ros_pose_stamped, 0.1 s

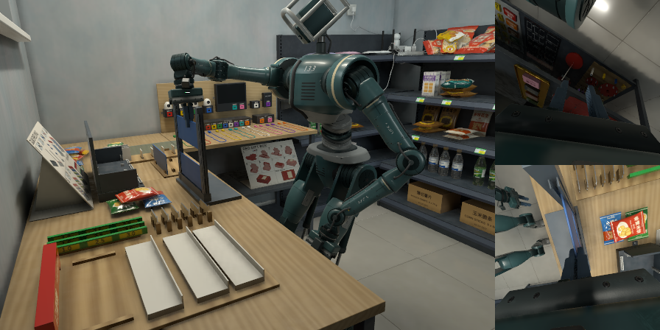R 561 -29 1066, 0 17 -99, 100 2 0, 3. L 235 244 552, 45 -12 -89, -22 95 -24, 34. Base. Camera 897 1170 1274, -40 -87 -28, -90 43 -4
right_pose: {position: {x: 0.5611, y: -0.0291, z: 1.0662}, orientation: {x: -0.696, y: -0.713, z: -0.060, w: 0.060}}
right_gripper: {position: 0.0025}
left_pose: {position: {x: 0.2350, y: 0.2436, z: 0.5517}, orientation: {x: -0.135, y: 0.961, z: -0.092, w: 0.221}}
left_gripper: {position: 0.0344}
base: {forward: 0.0000, left: 0.0000, turn_left: 0.000}

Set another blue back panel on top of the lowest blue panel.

right_pose: {position: {x: 0.5611, y: -0.0290, z: 1.0292}, orientation: {x: -0.696, y: -0.713, z: -0.060, w: 0.058}}
right_gripper: {position: 0.0005}
left_pose: {position: {x: 0.2352, y: 0.2435, z: 0.5518}, orientation: {x: -0.135, y: 0.961, z: -0.092, w: 0.221}}
